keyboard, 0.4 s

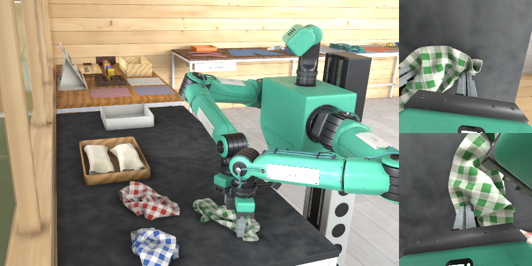R 110 635 1116, 1 100 0, -71 1 -70, 4. L 129 634 981, -1 100 1, 5 1 -100, 1. Base. Camera 649, 1 33 94, 100 -2 0

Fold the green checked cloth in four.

R> a1 x4 L> x1
